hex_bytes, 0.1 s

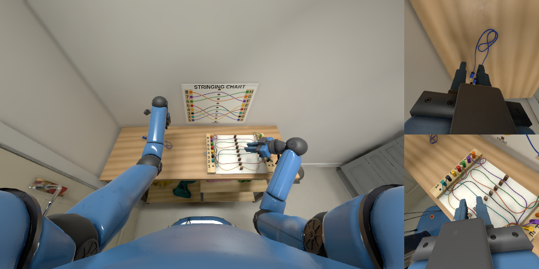R 249 616 382, -57 71 42, 59 0 80, 21. L -245 670 553, -14 99 6, -34 1 -94, 24. Base. Camera 1597, 0 80 61, 100 0 0

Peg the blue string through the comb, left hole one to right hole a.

80C7F37FC7FC7F97FAC7F77080F84681575284ABF4800800800
